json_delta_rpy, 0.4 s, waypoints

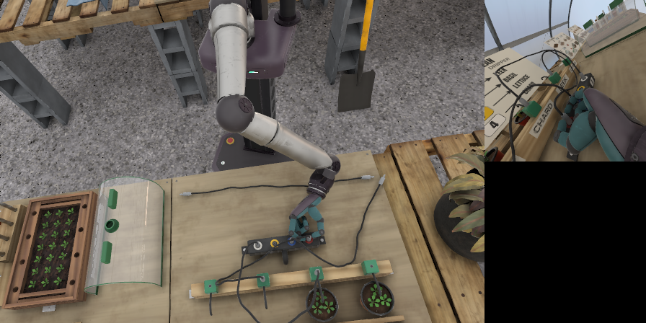R 595 350 47, 86 42 -30, 43 -90 0, 8, tips 22 31 105, 19 62 107, 6 45 63, -10 43 56, -22 42 51. Base. Camera 845 322 958, -44 -22 -87, -26 96 -11

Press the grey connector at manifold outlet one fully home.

{"arm": {"position": {"x": -27.1, "y": -8.2, "z": 14.9}, "rotation": {"roll": -2.4, "pitch": -0.3, "yaw": 8.6}, "grip": 0.14, "thumb": {"thumb_x": -4.0, "thumb_y": -3.3, "thumb_z": 1.4}, "index": {"index_x": -1.5, "index_y": 6.5, "index_z": 0.5}, "middle": {"middle_x": 0.0, "middle_y": -1.8, "middle_z": 9.5}, "ring": {"ring_x": 0.0, "ring_y": -1.7, "ring_z": 7.0}, "little": {"little_x": 1.0, "little_y": -2.5, "little_z": 6.6}}, "base": {"forward": 0.4, "left": -0.2, "turn_left": 0.0}}
